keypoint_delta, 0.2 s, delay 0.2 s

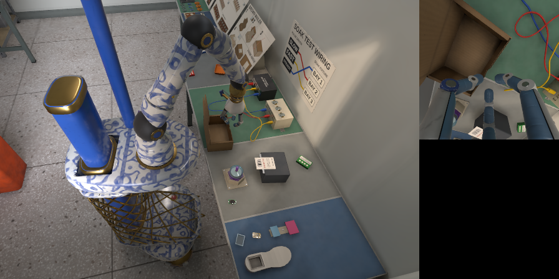R 143 895 789, 0 100 1, 98 0 17, 25, tips 0 -21 146, 18 10 146, -18 10 146. Base. Camera 1808, 3 80 60, 100 -4 0

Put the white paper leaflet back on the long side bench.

R500509502496501499505501501t500498500i502501500m498501500
